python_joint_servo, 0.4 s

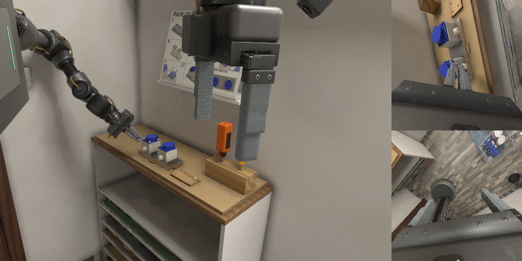R joints -27 136 36 114 -71 36 145, 441 -396 467, 0 0 -100, 0 -100 0, 110. L joints 51 78 -105 118 12 -34 -11, 454 431 118, 71 -10 -69, -69 11 -72, 8. Torso joints 915. Base. Camera 316 -661 570, 32 88 -35, 95 -32 5
right.servo_j([-0.477, 2.369, 0.634, 1.988, -1.246, 0.620, 2.532])
right.gripper.move(0.110)
left.servo_j([0.894, 1.362, -1.838, 2.060, 0.206, -0.591, -0.187])
left.gripper.move(0.008)
torso.move(0.915)
base.move(0.000, 0.000, 0.000)

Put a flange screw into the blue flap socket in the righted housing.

left.servo_j([1.080, 1.282, -1.789, 2.055, -0.184, -0.634, 0.702])
left.gripper.move(0.000)
